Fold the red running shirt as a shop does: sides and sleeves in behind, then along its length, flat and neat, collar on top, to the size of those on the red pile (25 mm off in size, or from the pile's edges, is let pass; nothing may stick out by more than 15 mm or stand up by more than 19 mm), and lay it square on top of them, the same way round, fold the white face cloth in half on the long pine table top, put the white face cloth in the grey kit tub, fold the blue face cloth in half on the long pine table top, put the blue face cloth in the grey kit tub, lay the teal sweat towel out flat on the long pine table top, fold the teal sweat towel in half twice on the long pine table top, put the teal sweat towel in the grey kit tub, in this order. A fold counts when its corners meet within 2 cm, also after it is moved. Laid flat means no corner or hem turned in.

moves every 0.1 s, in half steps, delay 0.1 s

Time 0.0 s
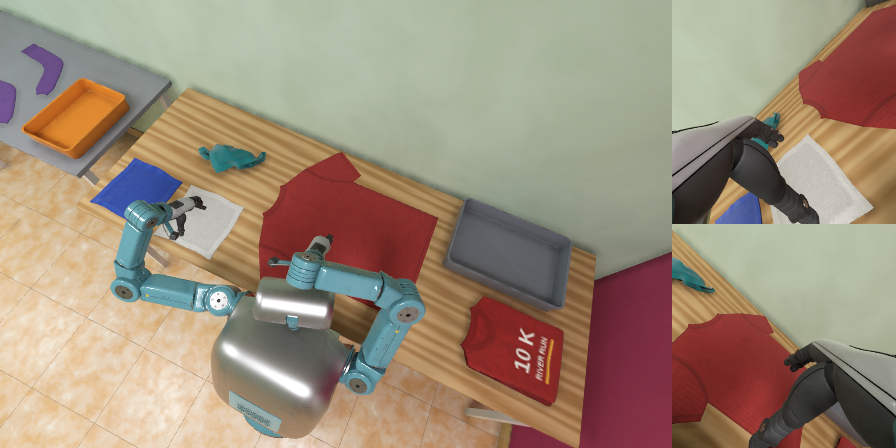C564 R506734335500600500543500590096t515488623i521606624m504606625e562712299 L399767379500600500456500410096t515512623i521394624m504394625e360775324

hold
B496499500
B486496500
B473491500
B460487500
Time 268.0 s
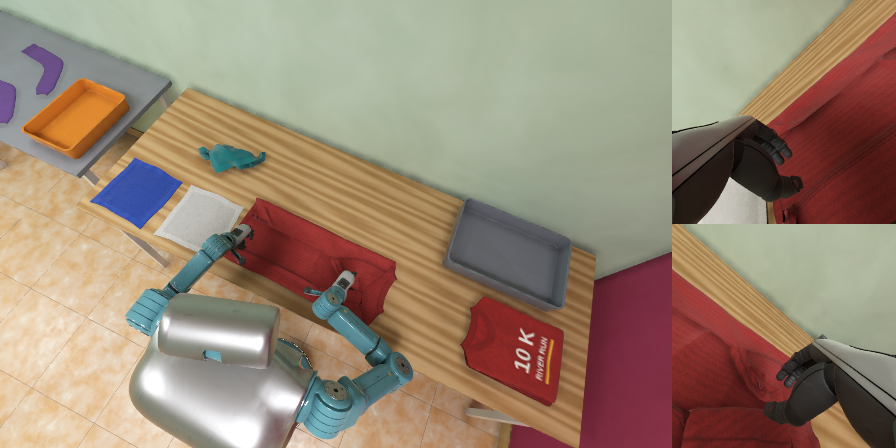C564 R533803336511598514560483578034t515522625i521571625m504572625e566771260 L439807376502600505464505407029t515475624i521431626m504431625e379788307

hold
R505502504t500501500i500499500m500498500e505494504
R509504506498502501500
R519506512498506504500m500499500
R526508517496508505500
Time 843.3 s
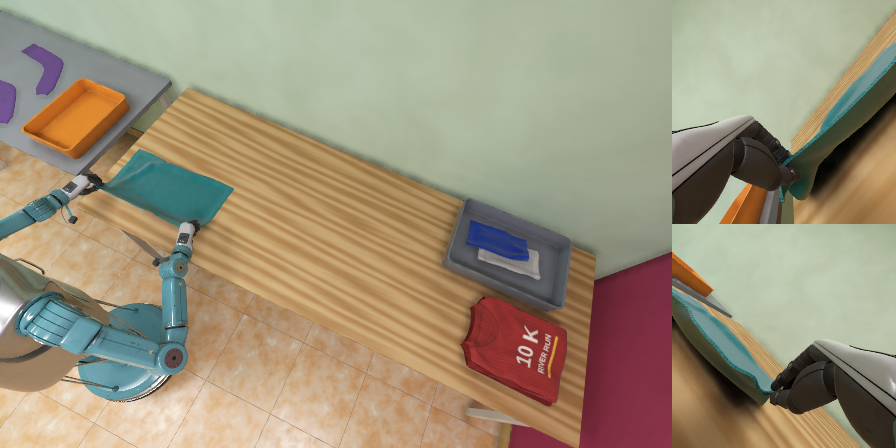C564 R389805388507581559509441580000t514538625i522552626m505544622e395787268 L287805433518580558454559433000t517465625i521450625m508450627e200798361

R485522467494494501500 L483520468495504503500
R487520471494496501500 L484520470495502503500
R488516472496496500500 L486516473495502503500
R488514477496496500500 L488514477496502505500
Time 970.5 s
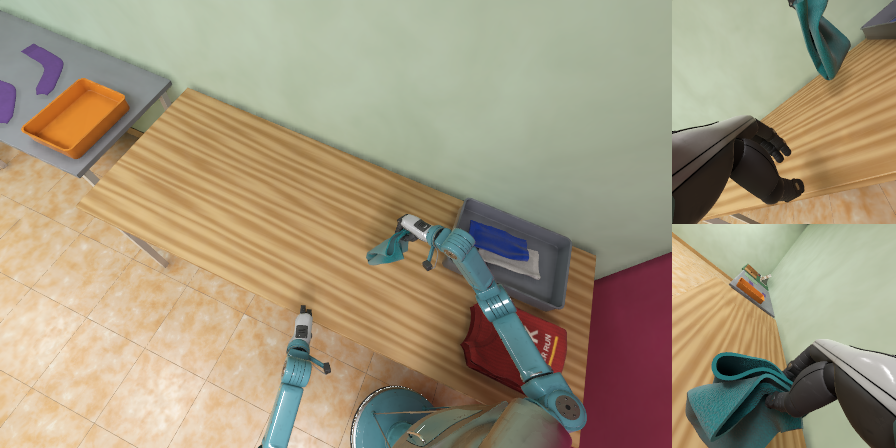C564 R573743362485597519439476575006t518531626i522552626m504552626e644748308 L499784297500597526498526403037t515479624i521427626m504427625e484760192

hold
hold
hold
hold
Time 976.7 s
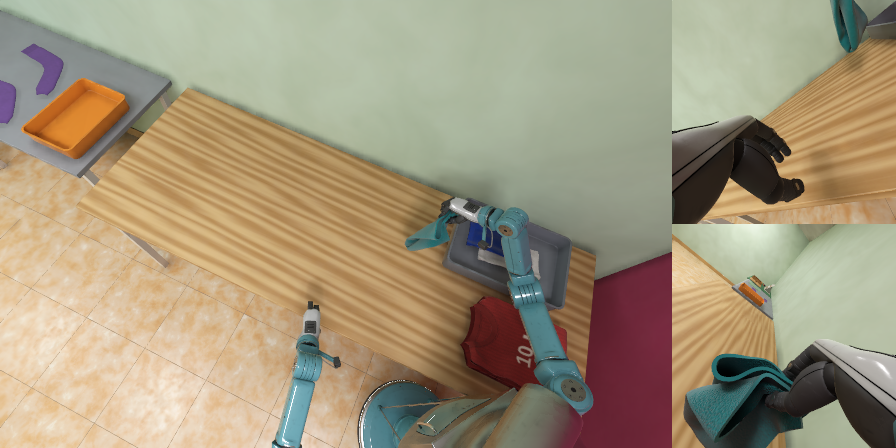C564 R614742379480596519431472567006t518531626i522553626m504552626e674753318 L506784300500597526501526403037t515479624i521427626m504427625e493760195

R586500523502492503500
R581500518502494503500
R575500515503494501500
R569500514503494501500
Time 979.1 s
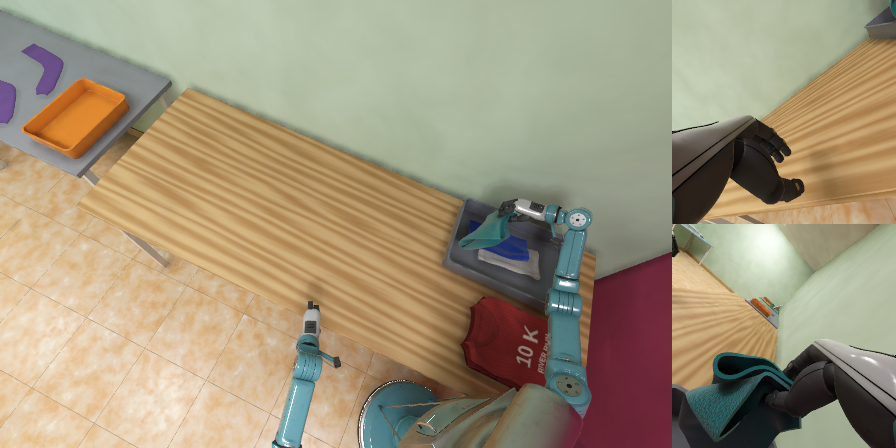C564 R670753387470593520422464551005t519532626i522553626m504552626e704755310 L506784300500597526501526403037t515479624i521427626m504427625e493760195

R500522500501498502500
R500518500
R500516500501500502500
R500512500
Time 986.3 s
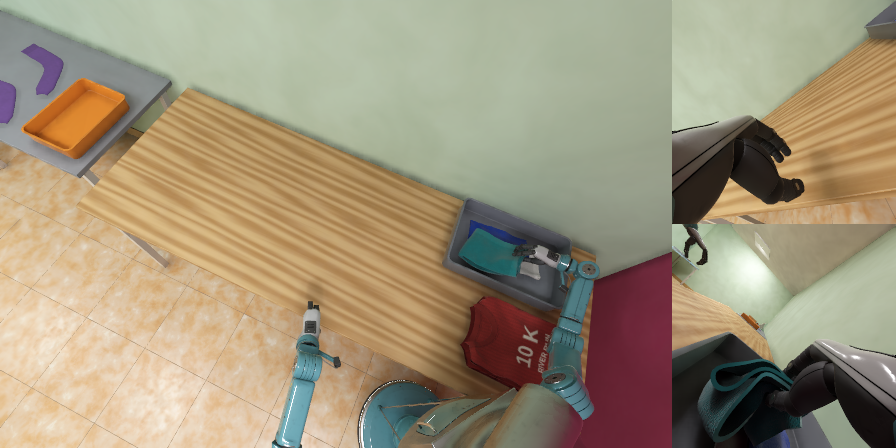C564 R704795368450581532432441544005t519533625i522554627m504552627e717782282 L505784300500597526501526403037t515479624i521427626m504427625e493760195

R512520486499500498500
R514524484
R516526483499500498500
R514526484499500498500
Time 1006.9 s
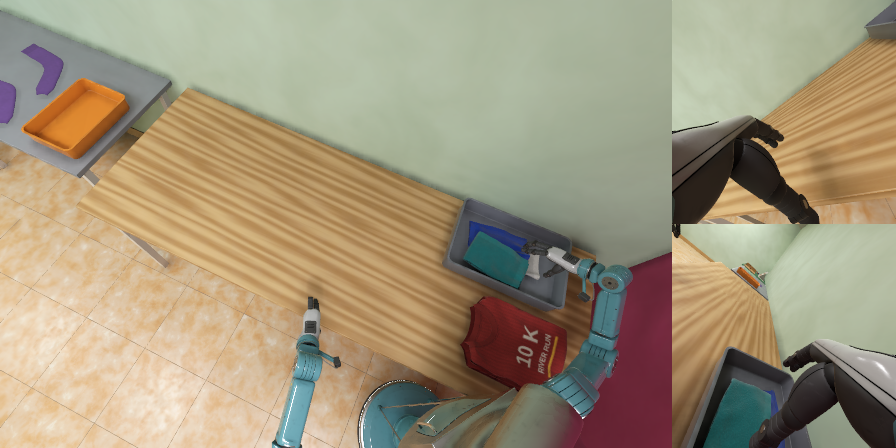C564 R695762349482596520437473573096t515488623i521603625m504606626e732770272 L506784300500597526501526403096t515512623i521394624m504394625e493759195

R444488513
R443492514501502502500
R440496513
R439500511501502502500
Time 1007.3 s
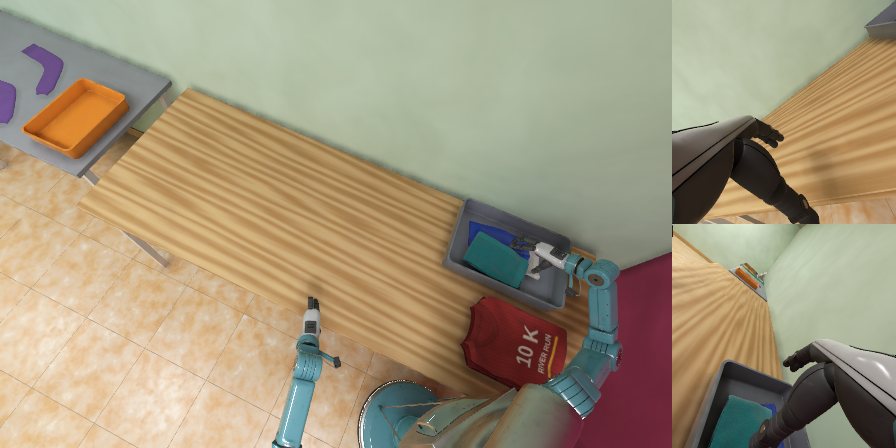C564 R683759352482596521438473574096t515488623i521603625m504606626e733765276 L506784300500597526501526403096t515512623i521394624m504394625e493759195

R435500509
R432500508503502501500
R430500508e508444521
R428500509501502502500
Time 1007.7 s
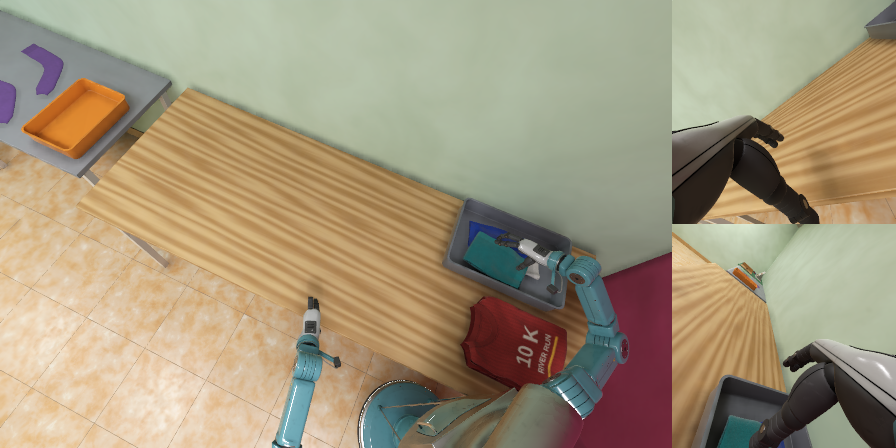C564 R670759354482596521439472574096t515488623i521603625m504606626e734758281 L506784300499597526501526403096t515512623i521394624m504394625e493759195

R425500508501502502500
R429498506
R428498504501504502500e486326516
R420500504e456336527
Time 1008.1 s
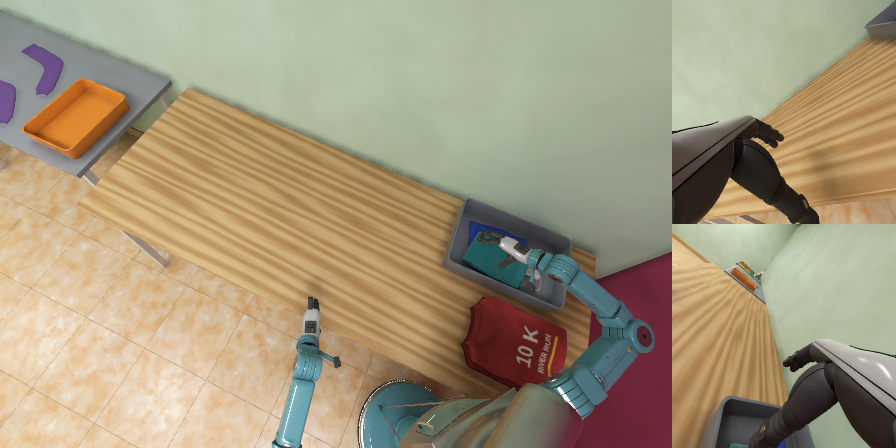C564 R654759355483596523440472575096t515488623i521603625m504606626e735735285 L506784300499597526501526403096t515512623i521394624m504394625e493760195

R408502502501500502500
R406500503502500503500
R406500503
R403500503501502502500
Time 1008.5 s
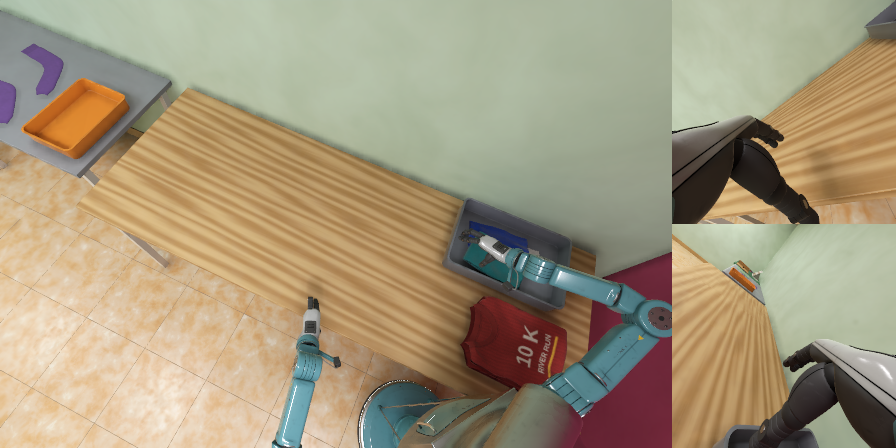C564 R637759356483596524442471576096t515488623i521603625m504606626e723707293 L505784300499597526501526403096t515512623i521394624m504394625e493760195

R407500500
R414500501
R423500500
R432498499501502502500
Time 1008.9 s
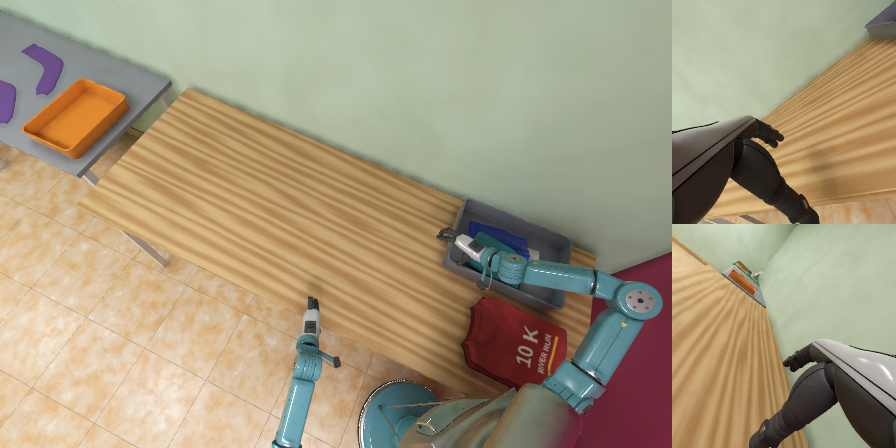C564 R617759356483596524443470576096t515488623i521603625m504606626e705698302 L505784300499597526501526403096t515512623i521394624m504394625e493760195

R440498501
R449500501e460504519
R459500502501500502500e469512519
R468500501e479514515
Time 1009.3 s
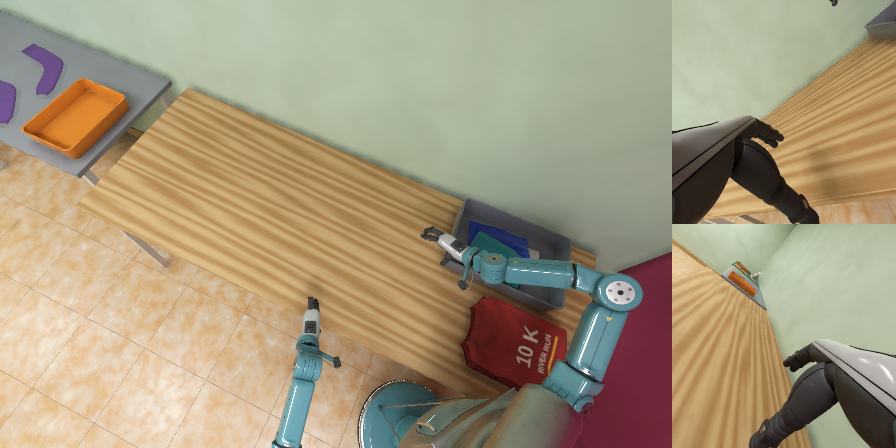C564 R604759356482595524444470577096t515488623i521603625m504606626e693697306 L505784300500597526501526403096t515512623i521394624m504394625e493760195

R478500499e486512511
R486500499e494512509
hold
hold
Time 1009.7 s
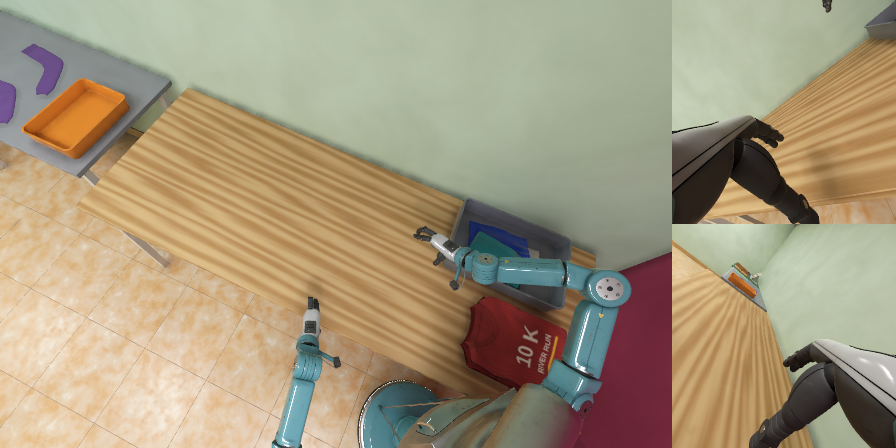C564 R599759356482595525444469577096t515488623i521603625m504606626e690699309 L505784300500597526501526403096t515512623i521394624m504394625e493760195

hold
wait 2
L499500498
hold
hold
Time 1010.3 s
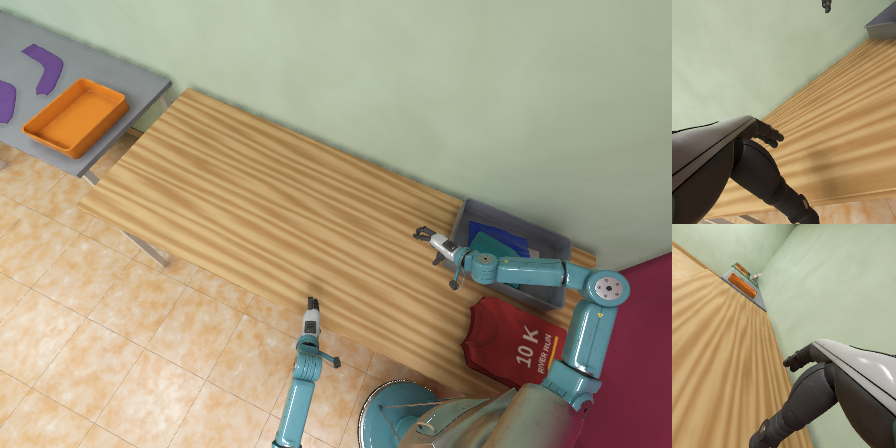C564 R599759356481595525444469577096t515488623i521603625m504606626e690699309 L505784300500597526501526403096t515512623i521394624m504394625e493760195

hold
hold
hold
hold
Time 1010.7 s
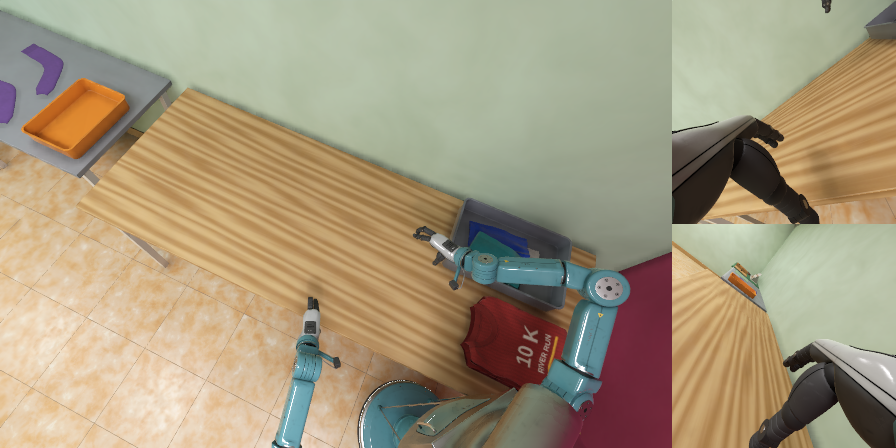C564 R599759356481595525444469577096t515488623i521603625m504606626e690699309 L505784300500597526501526403096t515512623i521394624m504394625e493760195

hold
hold
hold
hold
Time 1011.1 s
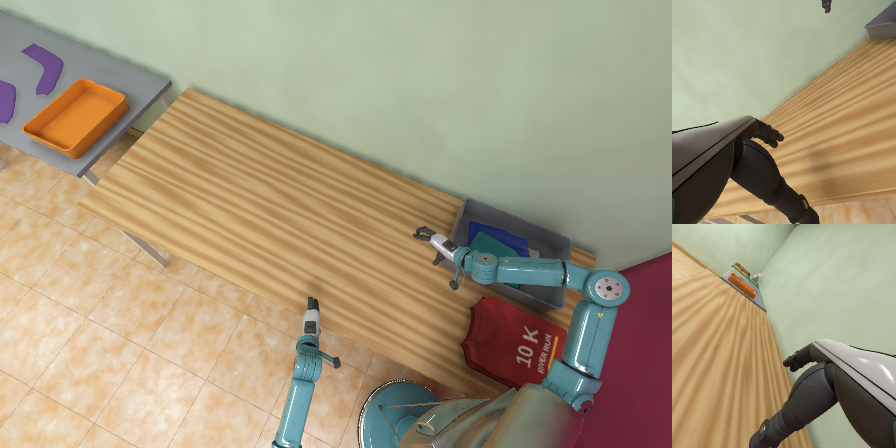C564 R599759356481595525444469577096t515488623i521603625m504606626e690699309 L505784300500597526501526403096t515512623i521394624m504394625e493760195

done
